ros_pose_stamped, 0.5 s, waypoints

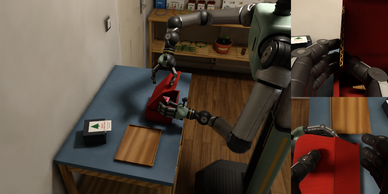R 528 43 242, 6 62 -78, 99 2 10, 67, tips 0 -41 145, 23 43 147, 0 43 146, -23 43 146. L 525 91 122, 99 -9 11, -8 -99 -6, 0, tips 0 9 144, 23 -6 145, 0 -6 145, -23 -5 147. Base. Camera 363 1121 977, 19 -77 -61, -97 -23 -1
right_pose: {position: {x: 0.5285, y: 0.0432, z: 0.2419}, orientation: {x: -0.647, y: -0.687, z: -0.262, w: 0.200}}
right_gripper: {position: 0.0667}
right_thumb: {thumb_x: 0.0000, thumb_y: -0.0414, thumb_z: 0.1447}
right_index: {index_x: 0.0230, index_y: 0.0428, index_z: 0.1466}
right_middle: {middle_x: 0.0000, middle_y: 0.0431, middle_z: 0.1464}
right_ring: {ring_x: -0.0230, ring_y: 0.0429, ring_z: 0.1465}
left_pose: {position: {x: 0.5253, y: 0.0911, z: 0.1222}, orientation: {x: 0.667, y: -0.050, z: 0.744, w: 0.012}}
left_gripper: {position: 0.0000}
left_thumb: {thumb_x: 0.0000, thumb_y: 0.0089, thumb_z: 0.1442}
left_index: {index_x: 0.0230, index_y: -0.0059, index_z: 0.1446}
left_middle: {middle_x: 0.0000, middle_y: -0.0058, middle_z: 0.1452}
left_ring: {ring_x: -0.0230, ring_y: -0.0052, ring_z: 0.1465}
base: {forward: 0.0000, left: 0.0000, turn_left: 0.000}

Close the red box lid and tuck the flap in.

right_pose: {position: {x: 0.5308, y: 0.0427, z: 0.1785}, orientation: {x: -0.667, y: -0.668, z: -0.203, w: 0.259}}
right_gripper: {position: 0.0729}
right_thumb: {thumb_x: 0.0000, thumb_y: -0.0476, thumb_z: 0.1446}
right_index: {index_x: 0.0230, index_y: 0.0431, index_z: 0.1466}
right_middle: {middle_x: 0.0000, middle_y: 0.0433, middle_z: 0.1464}
right_ring: {ring_x: -0.0230, ring_y: 0.0432, ring_z: 0.1465}
left_pose: {position: {x: 0.5275, y: 0.0918, z: 0.1237}, orientation: {x: 0.667, y: -0.050, z: 0.743, w: 0.011}}
left_thumb: {thumb_x: 0.0000, thumb_y: -0.0195, thumb_z: 0.1261}
left_index: {index_x: 0.0230, index_y: 0.0112, index_z: 0.1366}
left_middle: {middle_x: 0.0000, middle_y: 0.0063, middle_z: 0.1402}
left_ring: {ring_x: -0.0230, ring_y: 0.0079, ring_z: 0.1402}
base: {forward: 0.0001, left: 0.0000, turn_left: 0.000}
